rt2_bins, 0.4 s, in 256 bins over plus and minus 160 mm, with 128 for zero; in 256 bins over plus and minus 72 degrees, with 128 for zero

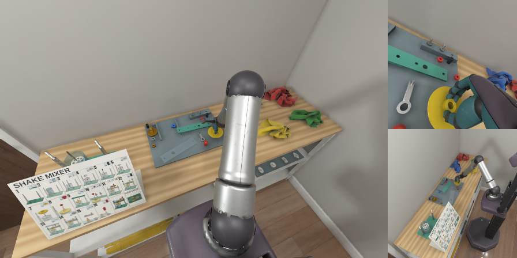R 571 -248 71, 0 0 -100, 92 -40 0, 21, tips 15 28 124, 24 63 126, 6 66 125, -10 43 56, -22 42 51. Base. Camera 15 123 832, 61 -24 -75, -37 -93 0

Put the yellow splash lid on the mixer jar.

0 140 187 141 128 128 135 238 128 128 128 128 128 128 128 128 128 128 128 128 128 128 128 128 128 128
